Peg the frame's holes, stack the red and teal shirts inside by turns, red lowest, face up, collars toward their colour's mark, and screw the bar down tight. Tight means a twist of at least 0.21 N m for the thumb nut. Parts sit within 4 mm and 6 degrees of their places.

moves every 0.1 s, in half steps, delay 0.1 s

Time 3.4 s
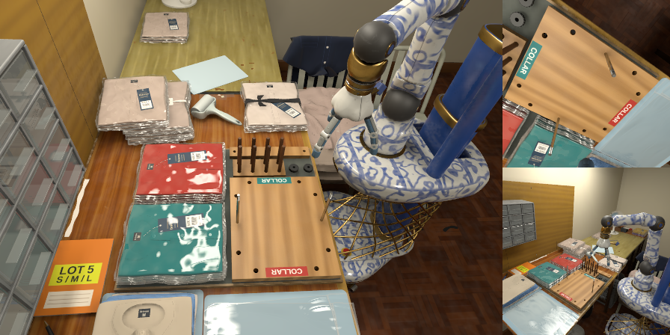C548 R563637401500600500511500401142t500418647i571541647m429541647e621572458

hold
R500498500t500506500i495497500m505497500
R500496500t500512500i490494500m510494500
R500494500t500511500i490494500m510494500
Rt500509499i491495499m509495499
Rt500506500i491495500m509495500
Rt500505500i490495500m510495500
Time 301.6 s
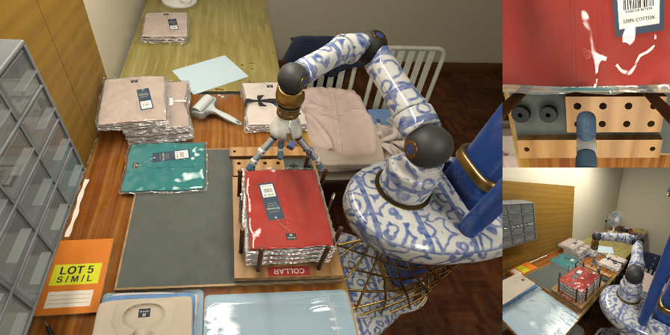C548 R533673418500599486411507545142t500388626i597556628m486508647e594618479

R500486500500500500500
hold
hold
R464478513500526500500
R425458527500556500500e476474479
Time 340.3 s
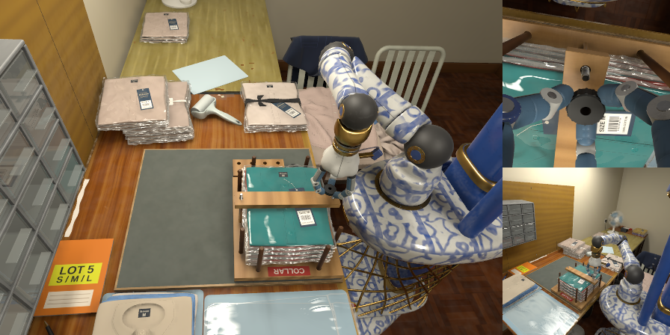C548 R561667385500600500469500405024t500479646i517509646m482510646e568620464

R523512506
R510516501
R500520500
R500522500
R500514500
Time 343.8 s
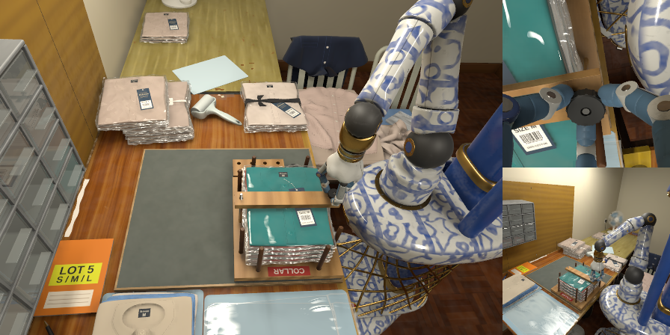C548 R566673386500600500578500438025t500479646i517510646m482510646e611567439

R500502500500614500500e510492484
R500502500500606500500
R500502500502568501500i489498496m510492495
hold
R500502500
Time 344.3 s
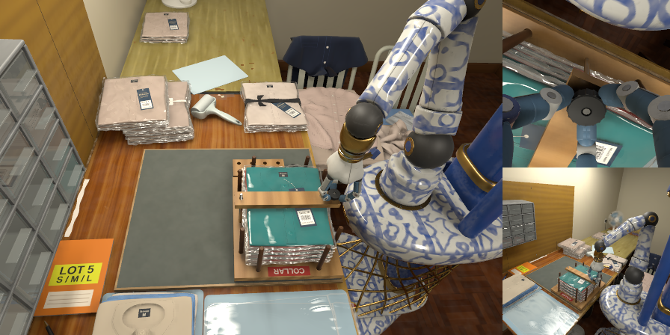C548 R566673386500600501497501400025t500480645i518510646m482511646e614565434

hold
Rt500505498i492498497m508495496
Rt500502499i497499499m503498499
R500502500500498500500t500499500i501500500m500501500
R500502500500496500500t500499500i501501500m499501500
R500502500500486500500t500498500i502501500m499501500
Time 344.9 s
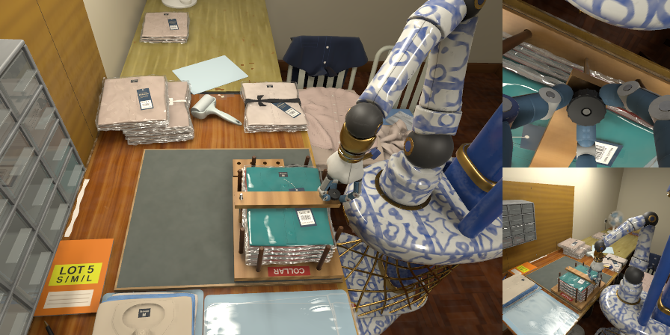C548 R566673386500600501496501400028t500478646i519511646m481511646e614565434

R500500500500448500500t500498500i502501500m498501500
R500500500500406500500t500497500i502501500m498501500
R499500502500386500500
R499498502501384498500t500499500i501501500e451544562
R500498500500384500500i502501500m499501500
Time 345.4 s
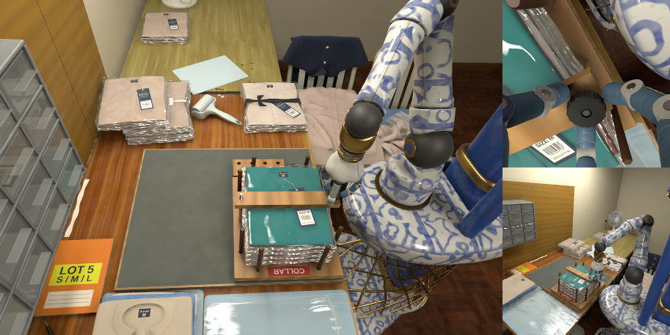C548 R566673386500600500563500422034t500475646i521512646m478513646e607571445

R498500499500384500500t500499500
R500500500502384501500t500499501
R498500499502384501500t500498501
R500498500500384500500i501500500
R500498500500384500500
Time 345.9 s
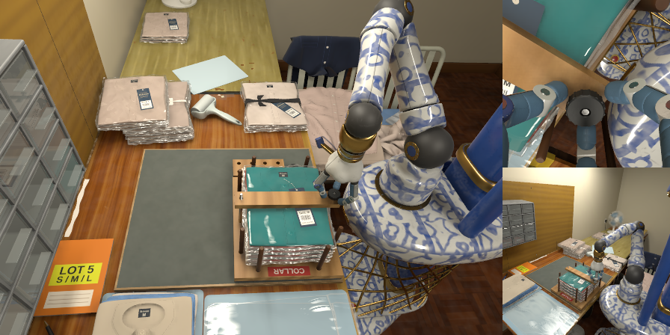C548 R565673386500600501598500521037t500473647i523513646m477513646e593586459

R500500500500384500500
R501500498500382500500e449570520
R498498499500384500500
R498498499502384501500e451568507
R501500498502384501500
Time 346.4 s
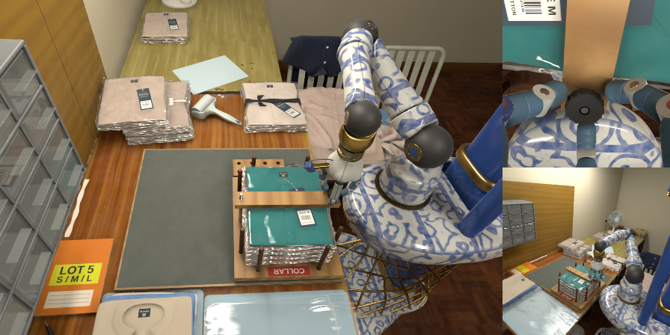C548 R565672386500600500524500597037t500473647i523513646m477513646e580605466

R501500498501384498500
R500500500501384498500e460564495
R500500500500384500500e471548492
R501500498500384500500e485524495
R503498499500382500500e495504496
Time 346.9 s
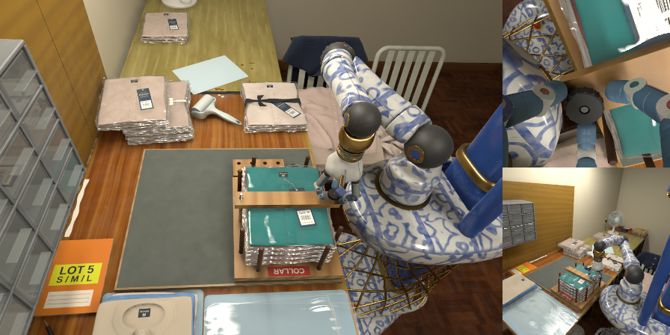C548 R565672386500600500432500573037t500473647i523513646m477513646e569622466

R500498500500382500500e503492499
R500498500500384500500e503492499
R502498501500384500500e503494497
R502500501500384500500e499504497
R500500500500382500500e498504499
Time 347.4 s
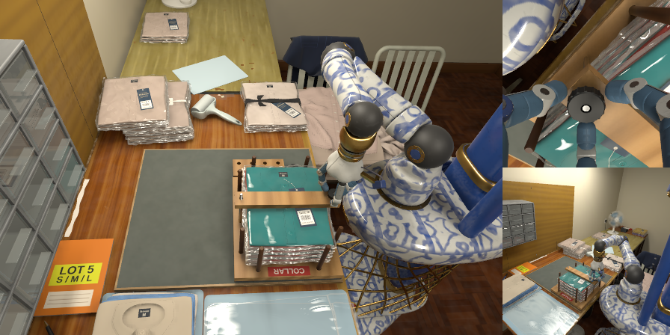C548 R566672386500600500404500472037t500473647i523513646m477513646e569621466

R500498500500390500500
R500498500502432501500
R500500500
R500500500500498500500
hold
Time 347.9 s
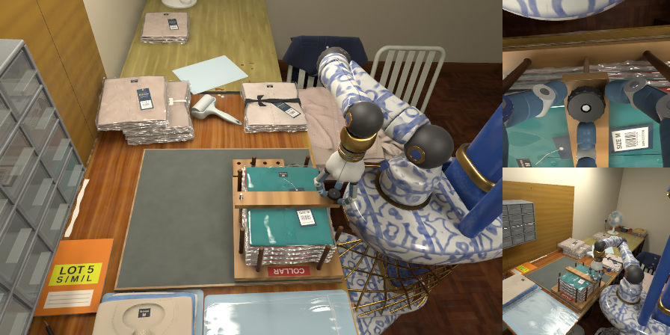C548 R566672386499600501449500414037t500473647i523513646m477513646e567625465

R500500500t500503500i498499500m502499500
Rt500505500i496498500m504498500
R502500501500504500500t500505500
Rt500505500i496498500m504498500
R500500500500512500500t500505500i496498500m499500500
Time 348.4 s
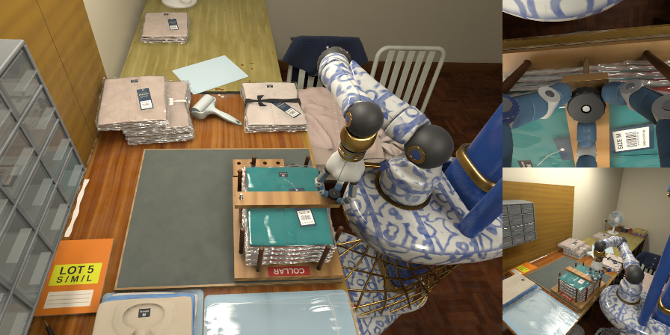C548 R566672386499600500447500415030t500478647i520511646m480512647e567625465

R500500500500552500500t500500499i496498500m499500500
R500500500500592500500t500502499i499499499m502498499
R498500499500610500500t500506497i494497497m507496497
R498500499500614500500t500509497i490496496m511493496
R498500499500614500500t500509496i488496495m511493495
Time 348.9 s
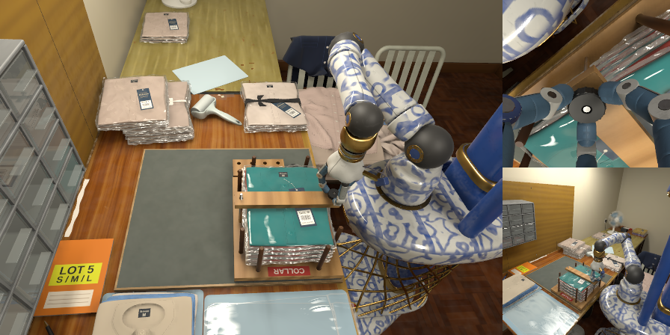C548 R566672386500600501409500458027t500479646i519509646m481511646e573614466

R498498499500614500500t500509497i487497495e540440495
R497498501497614501500
R497500501499614502500
R497500501500614500500i488498495
R497498501500614500500
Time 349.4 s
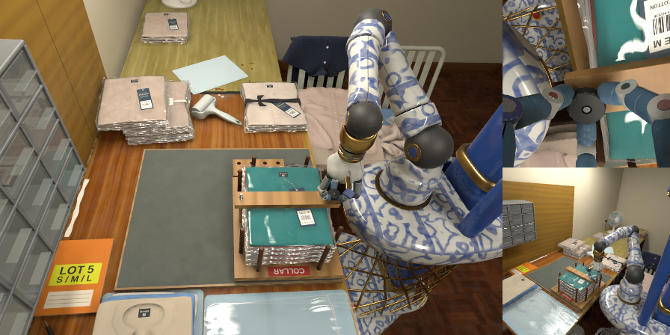C548 R566672386500600501427499569025t500480646i519509646m482511646e585596463

R499498504499614502500
R499500502499614502500
R499500502500614500500
R501498503500614500500e557440450
R501498503500614500500
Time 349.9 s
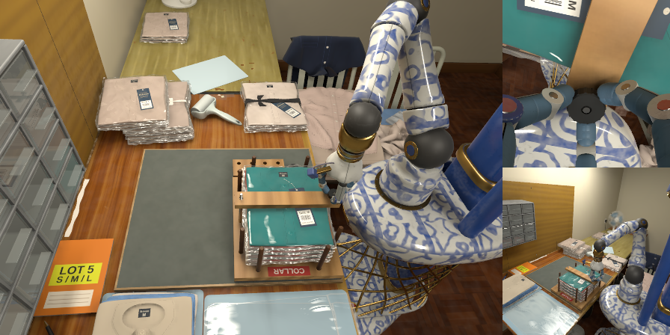C548 R565672386501600500526500597025t500480647i518509646m481511646e598580454

R501500503500614500500
R501500503500614500500
R501500503502614501500e531472460
R503500503502614501500e513490486
R503500503500614500500e504500499
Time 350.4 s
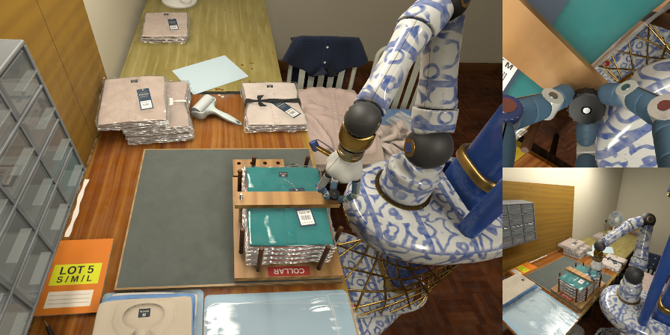C548 R565672386500600500597500522025t500480647i518509646m481511646e610568440

R502500501500614500500e502500501
R502500501500614500500e500500500
R502500501500614500500e499500502
R503500499501614498500e497500501
R503500499501614498500e497502501
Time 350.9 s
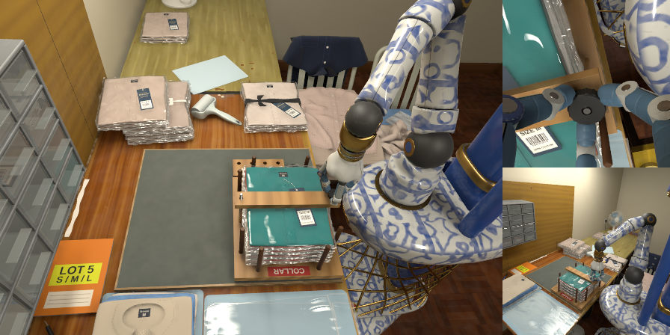C548 R565672387499600500573501432025t500481646i518510646m481511646e611568440

R503500499500614500500i488498495e508494488
R501500498500614500500
R501500498500606500500
R501500498500566500500
hold
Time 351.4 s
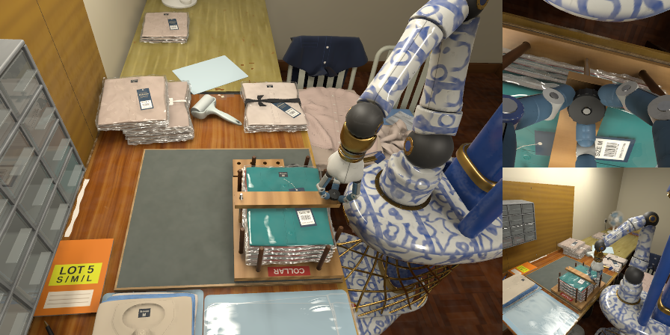C548 R566672386500600501477501403025t500481646i517510646m481511646e615565433

hold
R498500499500500500500t500507497i490498496m510495496
Rt500505498i492499497m508496497
Rt500504498i494499498m506497498
R500500500498498499500t500501499i498500499m502499499
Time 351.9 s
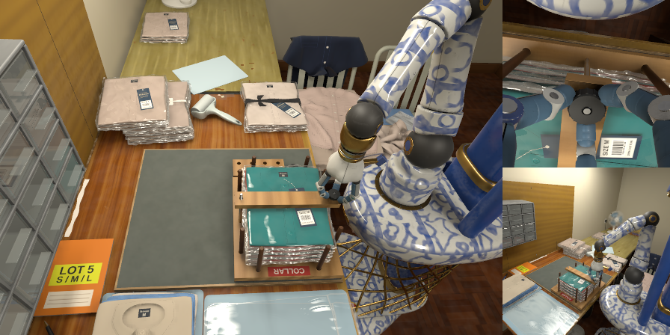C548 R566672386500600501467501406025t500481646i518510646m481511646e615564432

R500500500498496499500t500499500i500500499m499500500
R500500500500496500500t500499500i501501500
R498500499500488500500t500498500i501501500m499501500
R500500500500450500500t500498500i502501500m498501500
R500498500500408500500t500496500i503502500m496502500e472522545
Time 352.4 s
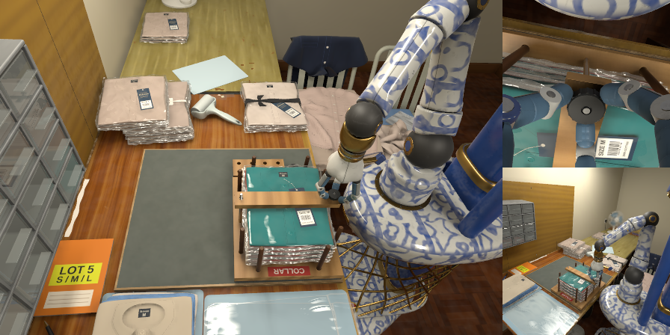C548 R566672386500600500472500404029t500478647i519511646m479511646e615565433

R499498502500390500500m498502500
R499500502500388500500t500497500m499501500
R499500502500388500500t500498500i501501500
R500500500500388500500i501501500
R500500500502388501500
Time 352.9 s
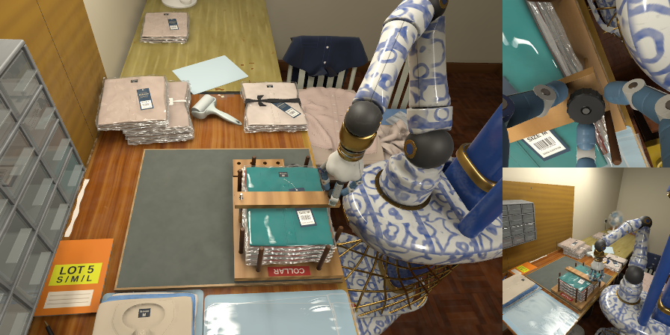C548 R566672386500600500572500431037t500474647i522513646m476513646e604574449

R500500500502388501500
R500500500500388500500
R498500499500388500500
R498500499500388500500i501500501
R501500498500390500500
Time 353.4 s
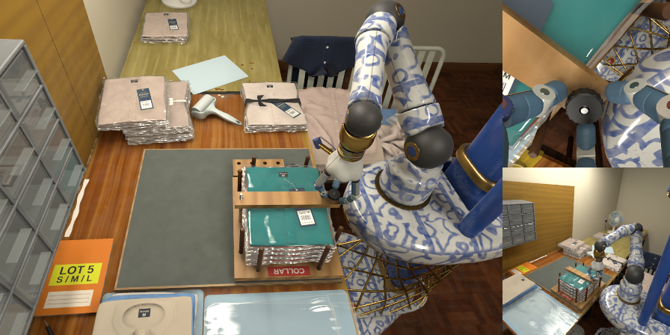C548 R565672386500600500595500530037t500473647i523514646m476513646e590590461

R500500500500388500500
R500500500500388500500e452566515
R500500500500388500500
R500500500500388500500e455568501
R501500498500388500500
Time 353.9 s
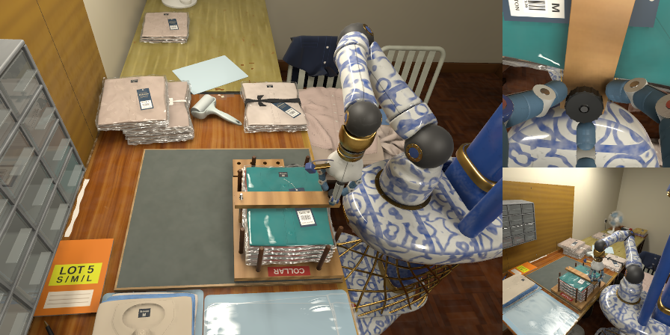C548 R565672386500600500530500595038t500473647i524514647m476513646e578608467

R499500497500388500500
R501500498502386501500
R500500500502386501500e480528495
R500500500500388500500e497504497
R503498499500388500500e502496501
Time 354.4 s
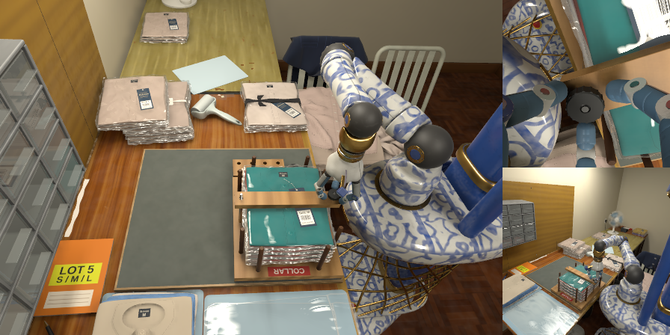C548 R565672386500600500423500564038t500473647i524514647m476513646e569622466

R503498499500388500500e496504499
R500500500500388500500e498504499
R500500500500386500500e502498501
R502500501500386500500e504494499
R500500500500388500500e498504499
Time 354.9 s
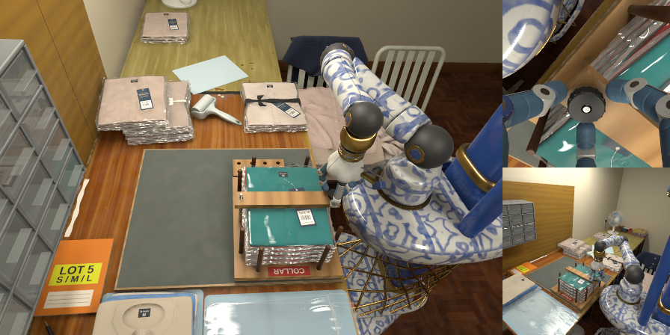C548 R566672386500600500403500474038t500473647i524514647m476513646e569622466

R500500500500396500500e500500500
R500500500502434501500
R502500501502476501500e501494498
hold
R500498500
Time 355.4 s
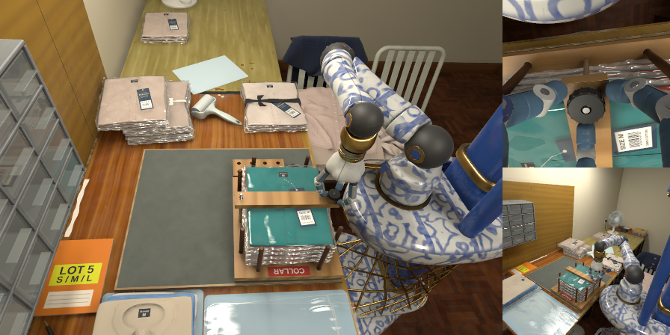C548 R566672386499600500445500417038t500473647i524514647m476513646e569622466

Rt500503500i497498500m502499500
R500500500500502500500t500505500i495497500m504498500
R500500500500504500500t500505500i495497500m504498500
R500500500500506500500t500505500i495497499m504498500
R500500500500512500500t500505500i495497500m501500500
